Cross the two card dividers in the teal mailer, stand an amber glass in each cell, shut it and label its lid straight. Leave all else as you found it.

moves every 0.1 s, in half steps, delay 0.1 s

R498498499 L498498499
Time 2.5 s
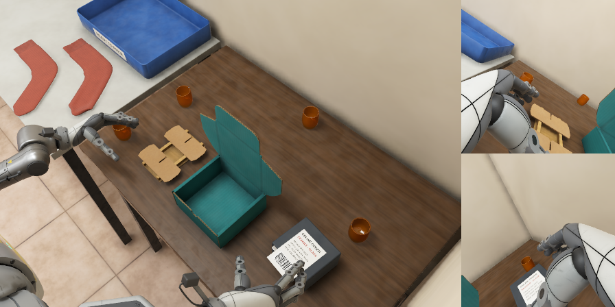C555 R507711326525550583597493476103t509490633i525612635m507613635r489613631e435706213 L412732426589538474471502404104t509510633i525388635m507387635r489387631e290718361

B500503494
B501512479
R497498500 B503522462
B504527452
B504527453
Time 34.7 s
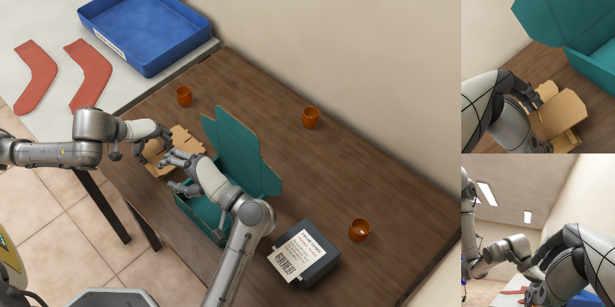C555 R452707379416544533480419556036t514525634i526577635m507577635r489543571e461717275 L433739417506600498420504441055t513486634i526415636m507415636r489456566e326718410

L502474473483526485500
L503474472483528485500
L503474472483528485500
L505474473484528483500
L505476473483526482500
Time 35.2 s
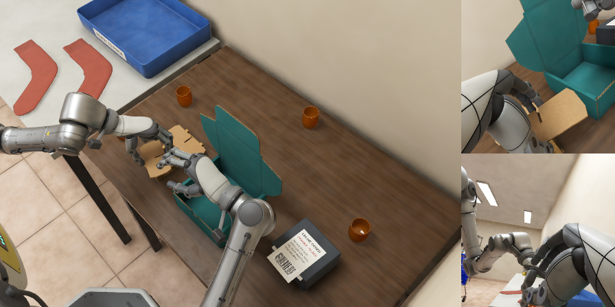C555 R451707379416544533480419556036t514525634i526577635m507577635r489543571e461718275 L435731409517597480408508462055t513486634i526415636m507415636r489456566e320714416

L505474473482526484500
L505474473483528485500
L505476473483528485500
L504476474483526485500
L505476473483526482500
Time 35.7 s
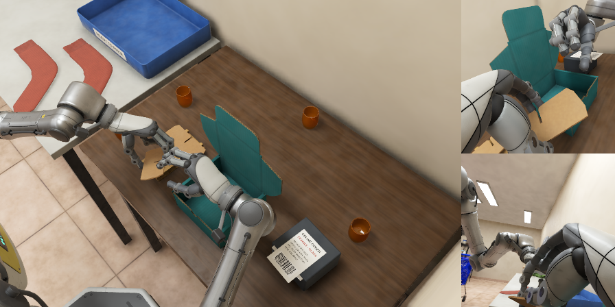C555 R451707379416544533480419556036t514525634i526577635m507577635r489543571e461718275 L437725401522589461403518485055t513486634i526415636m507415636r489456566e316707424

L505476473483528482500
L506478475485526486500
L504484486491516492500
hold
L499498497498500499500
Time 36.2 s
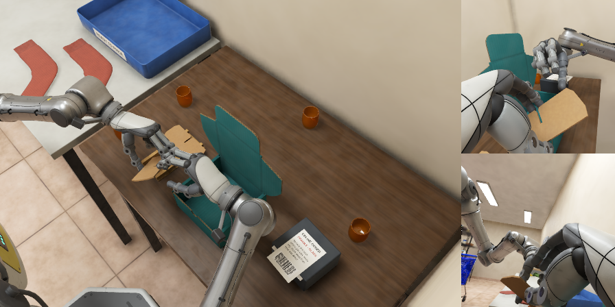C555 R451707379416544533480419556036t514525634i526577635m507577635r489543571e461718275 L438719394523580445405529503055t513486634i526415636m507415636r489456566e316700432

hold
R496500500t500502500i500499500m500498500
R479506504502502497500t501505500i500496500m500495500 L498500499
R461514507503504495500t501505500m500495500
R457516509t501505500i500496500m500495500
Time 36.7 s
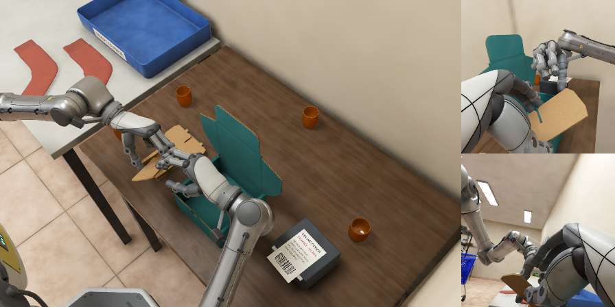C555 R450708380417544533479419555032t515527634i526575635m507575636r489543571e459718275 L439719394523580444405530503055t513486634i526415636m507415636r489456566e316700432

R465514511t501504500i500496500m500495500
R474512508t501504500i500496500m500495500
R484508504t501503500i500496500m500495500
R492504502t501504500i500496500m500494500
R495500501t501504500i500496500m500494500
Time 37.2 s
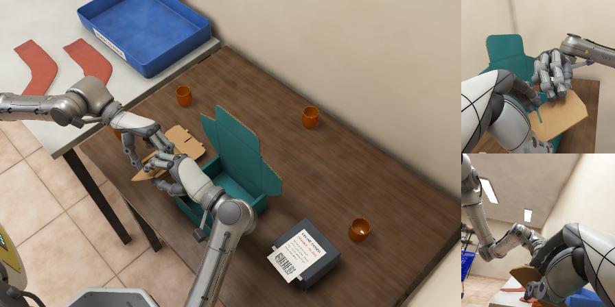C555 R441712383418545535479419555017t516534634i526569635m507566636r489543571e454721275 L438719394523580444405530503055t513486634i526415636m507415636r489456566e316700432

Rt501504500i500496500m500494499
Rt501504500i500495500m500494499
Rt501504500i500495500m500495500
Rt501504500i500495500m500496500
Rt500499500i500495500m500501500
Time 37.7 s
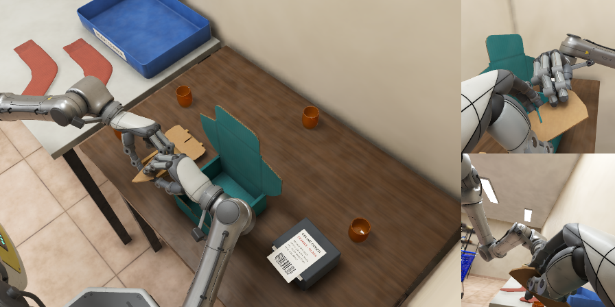C555 R441712383418545535479419555004t517540634i526562635m507558635r489543571e454721276 L438719394523580444405530503055t513486634i526415636m507415636r489456566e316700432

Ri500495500
Rt500503499i499499499m500497499
Rt501509498i499499499m500494498r500500498
Rt501513496i499497498m500493497r500500497
Rt501511496i499496498r500500497
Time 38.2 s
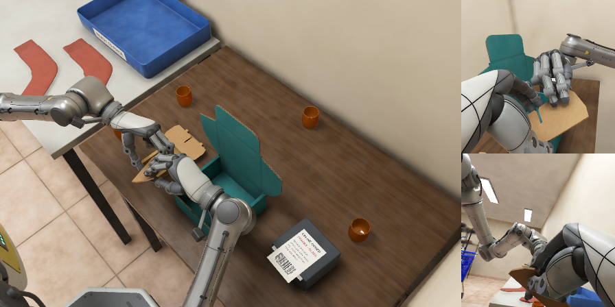C555 R441712383418545535479419555000t517541634i525557635m507557636r489543571e454721276 L438719394523580444405530503055t513486634i526415636m507415636r489456566e316700432

Rt500509497r500500497 Lt501496500i499502500
Rt500507498i499498499m499495498r500500497 Lt500499500i500501500m500501500
Rt500506499r500500497 Lt500501500i500499500m500499500
Rt500505499r500501497
Rt500505499i500499500m499496498r500501497 Lt500501500i500499500m500499500
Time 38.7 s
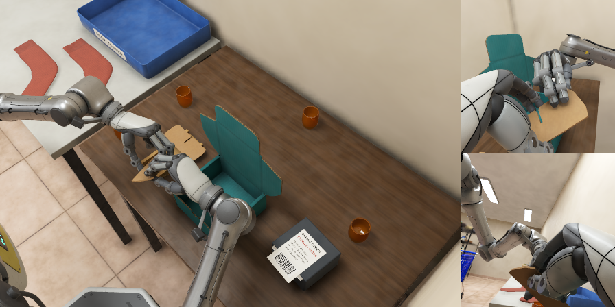C555 R441712383418545535479419555000t517542634i525557635m507557636r489543566e454721276 L438719394523580444405530503056t512487634i526415636m507415636r489456566e316700432

Rt500505498r500501498 Lt500501500i500499500m500499500
Rt500504499 Lt500503500i500496500m500496500
Rt500504499r500501501 Lt499506500i500493500m500492500r500500503
Rt499504499m500498499 Lt499504500m500494500r500500504
Rt499504498r500500501 Lr500500504
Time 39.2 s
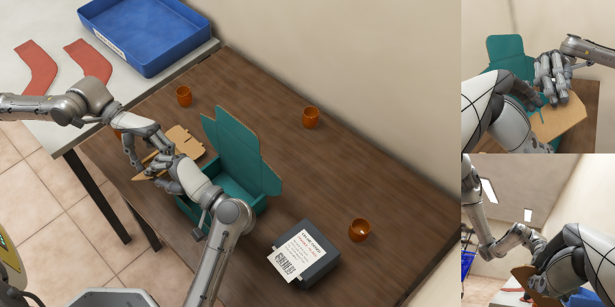C555 R441712383418545535479419555000t517541634i525558635m506556635r489545563e454721276 L438719394523580444405530503065t512490634i526410636m507409636r489456567e316700432

Rt499504498 L497494501
Rt499504499r500500501 L492474516
Rt499504499r500500501 L486454534502498501500r500500501
Rt499504499 L491464546506488506500
R499498497499502497500t499504499 L502490550512480512500t500499500
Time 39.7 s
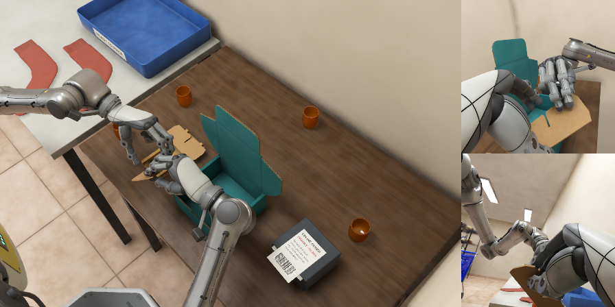C555 R441712383418545535479419555000t517541634i525558635m507556635r489545565e454721276 L437714398523580445405530503070t512492634i526407636m507406636r489456571e315696436

R510496492498502485500t499504499 L510512546514474516500
R519494488496504472500t499504499 L514526539514472516500
R523494486496504467500t499504499 L517532534517472515500
R523494486496504465500t499504499 L517534534517472515500
R522494487496506465500t499504499 L516534535517472515500
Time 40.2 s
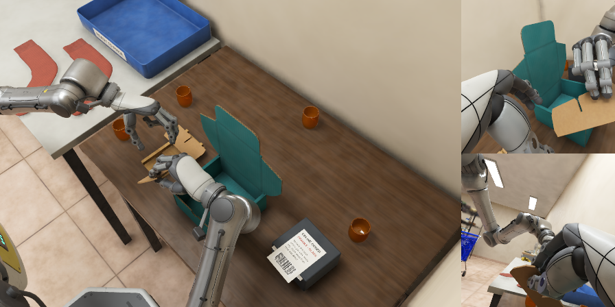C555 R445712381428559535467425558000t517541634i525558635m507556635r489545565e459718272 L439717411523589461403518483069t512492634i526407636m507406636r489456571e318699434

R519496488496506465500t498504499 L516534535517470515500
R519498488495504466500t498504499 L516534535517470515500
R521498489495504466500t498504499 L516536535518472516500
R520502491496504465500t498504499 L519534535518472516500
R520502494496504465500t498504498 L517534534517472515500
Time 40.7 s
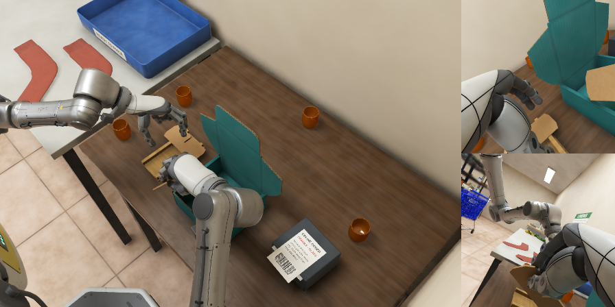C555 R452713379453581535448443563000t517541635i525558635m507556635r489545565e468713268 L444727422518596480409508459069t512492634i526407636m507406636r489456571e327706428

R519504495495506466500t498504498 L516534535517472515500
R518506494495506466500t498504499 L518536536517472515500
R518508494496504465500t498504499 L519536535516472517500
R518508497496504465500t498504499i500499500 L517532534517474515500
R518508497496504465500t498504499 L509520520511484509500
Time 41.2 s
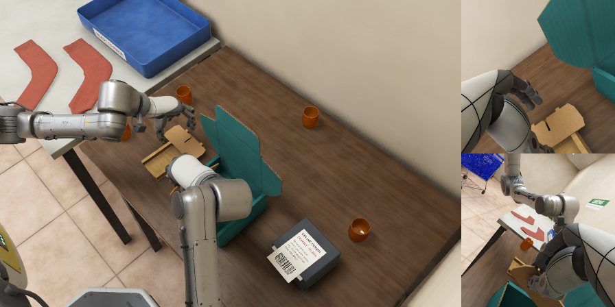C555 R459715377484593532435465568000t517541634i525558635m507556635r489545565e473709266 L448737434506600497422503437069t512492634i526407636m507406636r489456571e339710423

R518510497496504465500t498504499 L502506504505494503500
R518512497494506464500t498504499
R515516498495506466500t498504499
R514532499495504469500t498504499e488510504
R513546498496502476500t498504499e479516499
